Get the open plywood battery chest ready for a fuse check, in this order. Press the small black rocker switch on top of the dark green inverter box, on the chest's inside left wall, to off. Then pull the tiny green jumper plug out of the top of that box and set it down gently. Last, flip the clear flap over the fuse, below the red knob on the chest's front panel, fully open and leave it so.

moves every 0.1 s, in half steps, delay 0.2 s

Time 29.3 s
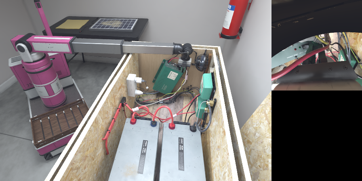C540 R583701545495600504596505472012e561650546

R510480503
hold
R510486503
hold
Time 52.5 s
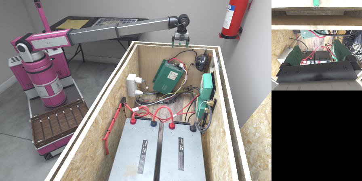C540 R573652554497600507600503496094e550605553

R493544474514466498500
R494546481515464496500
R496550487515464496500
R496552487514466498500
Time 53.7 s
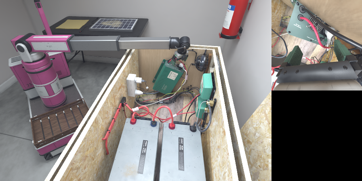C540 R573682548493595530589493544094e552635537

R504526504487500503500
R502516501490500502500
R500506500495500502500
hold
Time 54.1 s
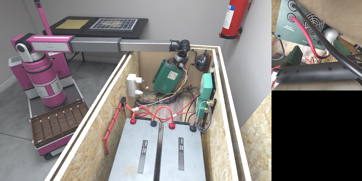C540 R575691549491597523589497545094e554642541

hold
hold
R498500499
R498504499
R496510500
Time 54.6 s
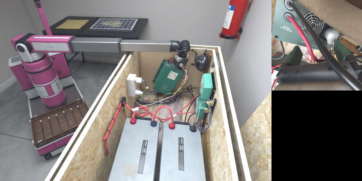C540 R575692549491598520589499545094e554643543

R494512499
R494510499
R491506500
R488504501
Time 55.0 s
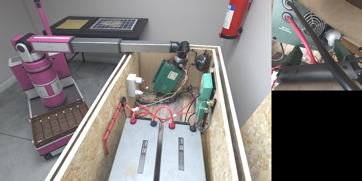C540 R574694550491597520589499545094e554645543

hold
R488504501
hold
hold
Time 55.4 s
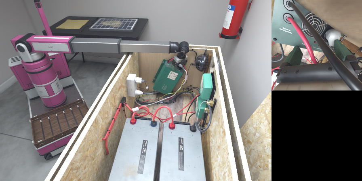C540 R574694550492597521590498544094e553645542

hold
hold
R491504500
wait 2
R491504500
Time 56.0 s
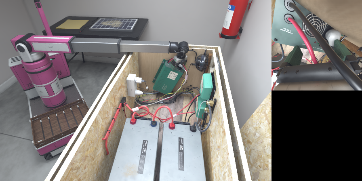C540 R573694550493597521590497544094e552645542

R491504500
hold
hold
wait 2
R492508503
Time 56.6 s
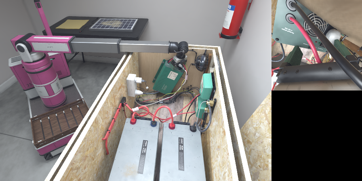C540 R573694549493597521590497544094e552645542

R492510503
R491516504
R491520504
R489524504
R489526504
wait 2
R491522504
R491518504
R494510504
R496504503
R502504505
R506504505
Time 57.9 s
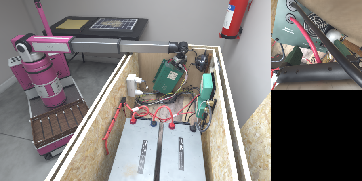C540 R573694549493597522590497544094e552645542

R507498504
R506492501
R505486498
R504484496
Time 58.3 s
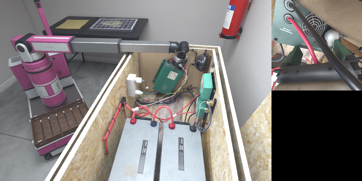C540 R574694550492597521590498544094e553645543

hold
R499494497
hold
hold
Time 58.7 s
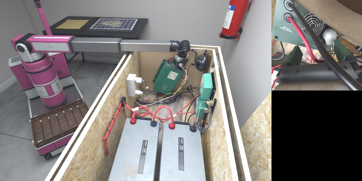C540 R575692550491597520589499545094e554643543

R496490498504500497500
R495480497508500497500
R494466495513500497500
R493454492515500496500
R488442483
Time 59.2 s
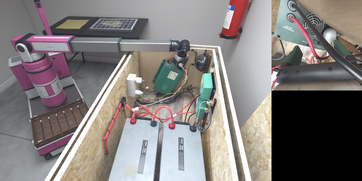C540 R574690549492597523589497545094e554642542

R485432477503500499500
R480424468495500502500
R474418462489500504500
R469410455490500502500
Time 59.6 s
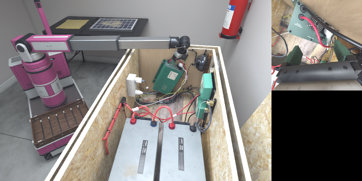C540 R572678546493596528589493545094e551633536

R463404450
R451410442
R442416437
R430428435497502496500
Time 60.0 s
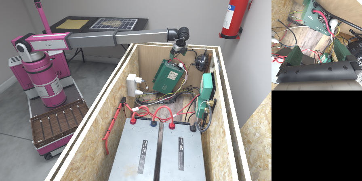C540 R566661537492597523589496545094e546617531

R422436436495504493500
R413450436492510489500
R413458436491514487500
R411466437490524484500
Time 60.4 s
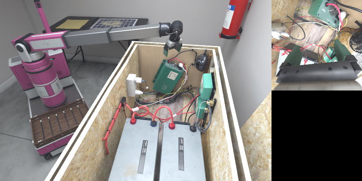C540 R552647524496598521590495543094e532603520

R410472439490530484500
R411476442490534484500
R413480441490534484500
R414484443490534484500
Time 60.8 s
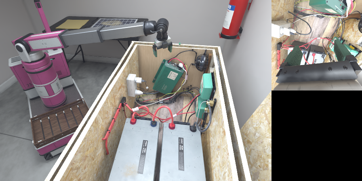C540 R534641512509599514595487528094e509597512

R414488443491534482500
R414490443492534480500
R413490445493534479500
R414492443493534479500
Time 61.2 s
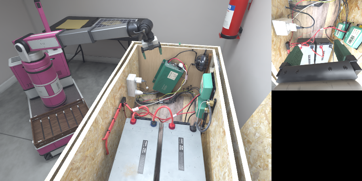C540 R517638500524597504597476506094e485595507

R413494445493534479500
R413496442495534479500
R412498444495532479500
R411500442496532478500
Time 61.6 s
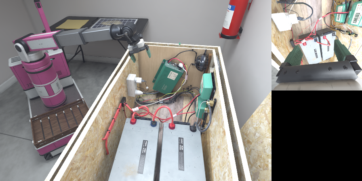C540 R500637489538592492591462484094e462596502

R410502443496532478500
R407504440496534478500
R405508439497534476500
R402510437498534477500
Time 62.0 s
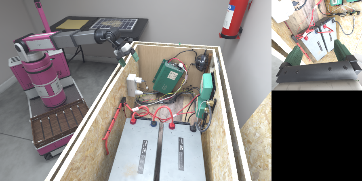C540 R482638478548585480578448466094e439600498

R400512436501532480500
R402514437505532485500
R400516436508534488500
R400520436512534490500
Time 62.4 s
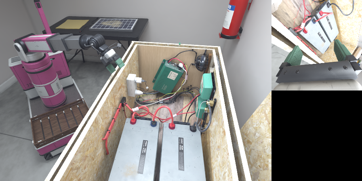C540 R463640465554578468560437450094e417606494

R400524436512532490500
R403528435513532491500
R403530435513532491500
R405534434516530490500
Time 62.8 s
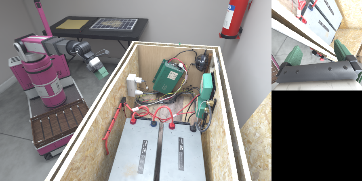C540 R443645452552576462542438433094e400611487

R407536435517530488500
R410540434519530489500
R413544434520530488500
R415548433522528487500
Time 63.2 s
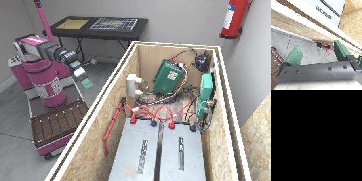C540 R424652439550577460521444420094e384617477

R417552434523528485500
R422556434523528485500
R427558436525526486500
R434562435525526486500
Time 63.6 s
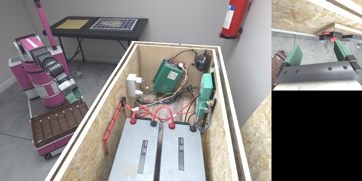C540 R407662426550578462499457410094e369625465

R440566436526524484500
R447572437525520486500
R451576437524516488500
R458584436521510490500
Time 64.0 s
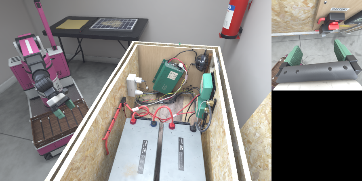C540 R394676413552579468479475405094e356636451

R467590436516504490500
R480594438513498491500
R493596443511496492500
R508600448510496494500
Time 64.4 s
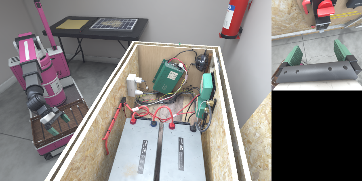C540 R386693400557579475473490404094e348650436

R519598454510496494500
R523580463507498495500
R522558475504498496500
R514530489
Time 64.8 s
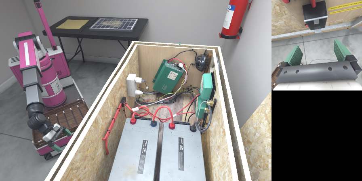C540 R388713390561577483475498403094e347669422

hold
hold
hold
hold
hold
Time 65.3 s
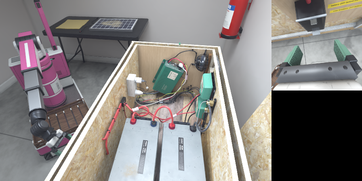C540 R391719388563576484476500403094e349676418

R500500500
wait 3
R505512498501500498460
R511526496498500495460
R516546495498500490460
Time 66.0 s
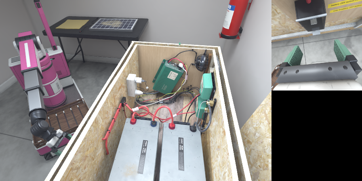C540 R391719388563576484476500403094e349676418

R520556496497500487461
R521560495497500487500
R523554494497500487500
R524544492496500489500
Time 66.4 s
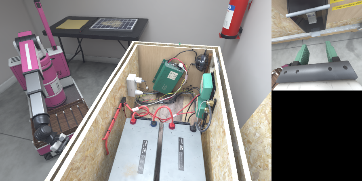C540 R394729387568572483476500403050e350686417

R526530493497500492500
R528514494498500495500
R530504493498500495500
R526498493
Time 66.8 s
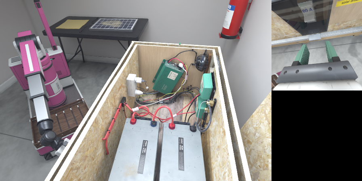C540 R399737386572567482476500403050e353696416

R518498496499500497500
R510498498
hold
hold
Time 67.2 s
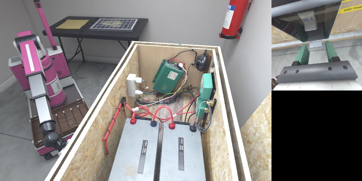C540 R404738385574565481476500403050e356698415

R501498498500500500495
hold
R500498500500500500495
hold
R500498500500500500495
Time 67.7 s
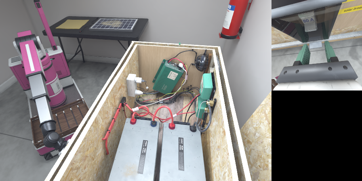C540 R404738385574565481475500403045e357698415

hold
R500498500501500498495
hold
R500500500500500500495
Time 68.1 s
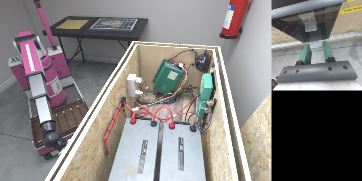C540 R404738385574565481475500403036e357698415

hold
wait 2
R496498500
R489498504501500503500
R474492507501500507500
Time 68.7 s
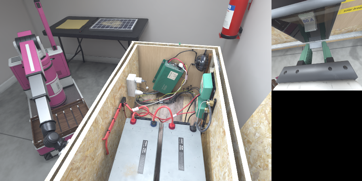C540 R404738385574564481475500403032e357698415

R459488511502498510500
R453480512503500513500
R454476511503500513500
R456470511503498513500
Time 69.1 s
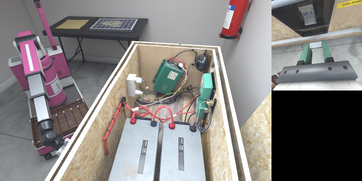C540 R398736386571568482475500403032e354696416

R460466509502500510500
R464460509502500510500
R467458508501498512500
R472454506503500513500
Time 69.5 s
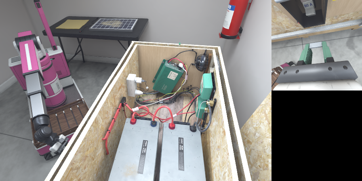C540 R390731388564575484475500403032e349688418

R477450506503500513500
R483450503502500510500
R487448503502500510500
R493448501502500510500
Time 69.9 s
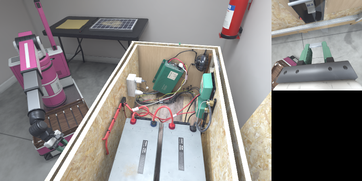C540 R384722390557581486476500403032e346678419

R498448499504500511500
R503458499502500510500
R503468499501500507500
R503482499
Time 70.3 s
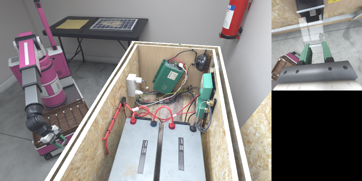C540 R383712390550586487475500403032e348667418

hold
hold
R501492498499500497528
hold
hold
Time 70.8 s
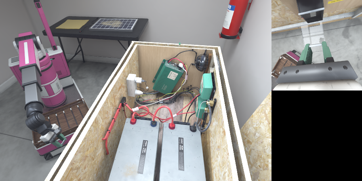C540 R384710390547587488475500403032e350664418

hold
hold
R500500500
hold
hold
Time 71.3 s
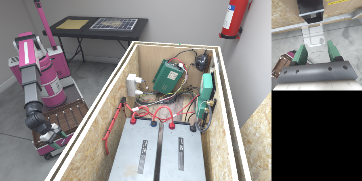C540 R384709390548587488475500403060e349663418

hold
R493490501499500497534
R484478505498500495500
R471464508497500492500
R466456510496500489500
R462452510497500487500
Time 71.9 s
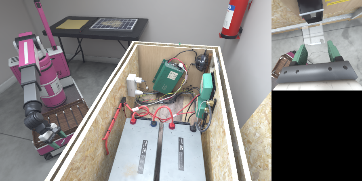C540 R382707390550586487475500403071e347662419

R460452509497500487500
R460452509496500489500
R462452510496500489500
R467460508498500490500
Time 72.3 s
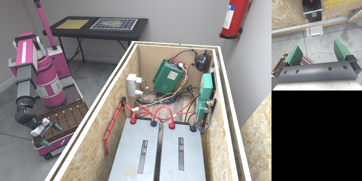C540 R375698392557581486475500403094e338656422

R477470506499498493500
R489484504
hold
hold
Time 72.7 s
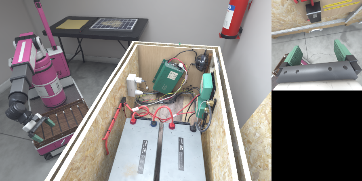C540 R368690394562577485476500403094e329651424

hold
hold
hold
hold
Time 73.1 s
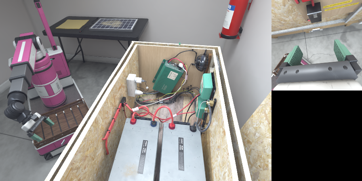C540 R368690394562577485476500403094e329650425

hold
hold
hold
hold
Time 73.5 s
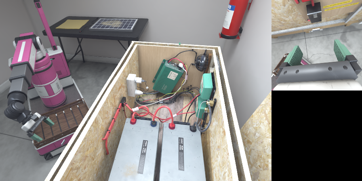C540 R368690394562577485476500403094e329650425

done
